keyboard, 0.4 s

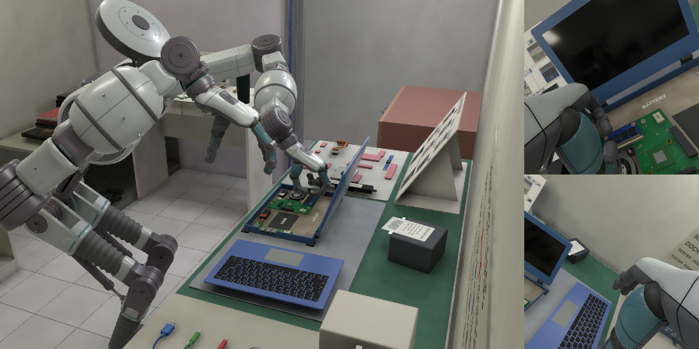R -56 443 1055, 1 100 0, 94 -1 -34, 119, tips 21 -14 152, 30 130 154, 6 130 155. L 144 729 1443, 6 100 -6, -94 7 33, 4, tips 24 -41 133, 27 -76 135, 9 -54 85. Base. Camera 754, -1 41 91, 100 1 0

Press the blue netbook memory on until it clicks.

L> a4 s13 i2 q1 j1 x4 thumb 0 -2 -1 index 0 3 0 middle 0 0 -1
